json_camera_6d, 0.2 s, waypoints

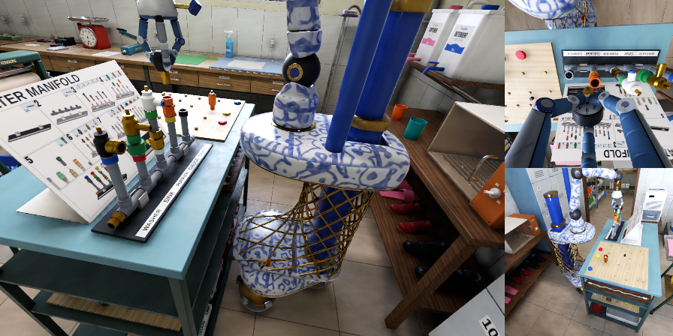R -219 -271 581, -6 81 58, -66 40 -63, 17, tips 0 -14 144, 10 2 144, -23 13 147. Base. Camera 1235, 6 -81 -58
{"arm": {"position": [-0.219, -0.271, 0.581], "rotation": [0.748, 0.420, -0.514, -0.661, 0.405, -0.632], "gripper": 0.017, "thumb": [0.000, -0.014, 0.144], "index": [0.010, 0.002, 0.144], "middle": [-0.023, 0.013, 0.147]}, "base": [0.000, 0.000, 0.000]}

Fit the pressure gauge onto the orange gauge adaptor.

{"arm": {"position": [-0.217, -0.256, 0.574], "rotation": [0.748, 0.417, -0.516, -0.661, 0.403, -0.633], "gripper": 0.002, "thumb": [0.000, -0.010, 0.143], "index": [0.003, 0.003, 0.141], "middle": [-0.011, 0.005, 0.141]}, "base": [0.000, 0.000, 0.000]}
